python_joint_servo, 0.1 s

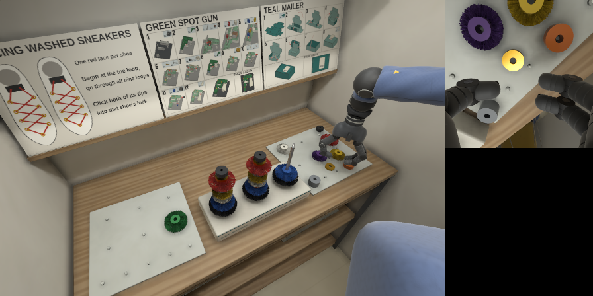R joints 130 30 -131 101 -68 36 -99, 756 -218 880, -10 2 -99, -30 -95 1, 45, tips 0 -35 158, 15 33 160, -15 33 160. Torso joints 447. Base. Camera 65 141 1542, 72 13 -68, 15 -99 -2
arm.servo_j([2.272, 0.532, -2.285, 1.761, -1.186, 0.620, -1.735])
arm.gripper.move(0.045)
arm.move_thumb(0.000, -0.035, 0.158)
arm.move_index(0.015, 0.033, 0.160)
arm.move_middle(-0.015, 0.033, 0.160)
torso.move(0.447)
base.move(0.000, 0.000, 0.000)

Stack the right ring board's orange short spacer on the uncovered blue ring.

arm.servo_j([2.263, 0.590, -2.296, 1.764, -1.187, 0.513, -1.842])
arm.gripper.move(0.046)
arm.move_index(0.015, 0.034, 0.160)
